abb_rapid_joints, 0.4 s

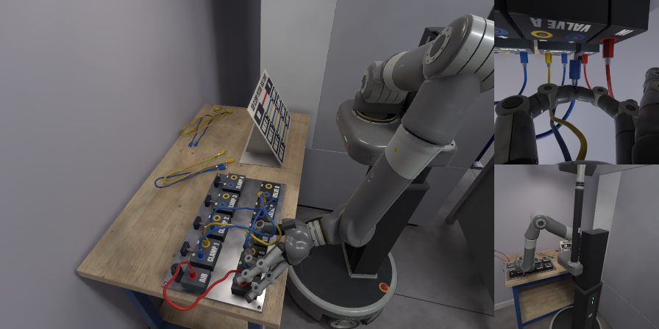R joints -85 55 -17 119 -125 63 74, 470 418 121, 93 8 -36, -6 100 5, 0, tips 0 -15 159, 30 108 171, 0 6 161, -30 95 176. Torso joints 867. Base. Camera 430 793 747, 6 -76 -65, -100 -6 -2
MoveAbsJ [-85.3,55.1,-17.2,119.5,-124.9,63.0,74.2], vmax, fine, tool0;
g_MoveTo 0.0;
Set_thumb [0.0,-14.6,158.7];
Set_index [30.3,107.6,170.6];
Set_middle [0.0,5.9,160.6];
Set_ring [-30.3,94.8,175.8];
Set_torso [867.5];
Set_base [0.0,0.0,0.0];

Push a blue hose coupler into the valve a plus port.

MoveAbsJ [-84.9,56.2,-17.0,119.0,-125.6,63.0,75.1], vmax, fine, tool0;
g_MoveTo 0.6;
Set_thumb [0.0,3.4,146.6];
Set_index [30.3,108.4,169.9];
Set_middle [0.0,-22.0,139.4];
Set_ring [-30.3,95.0,175.8];
Set_base [0.1,0.0,0.0];
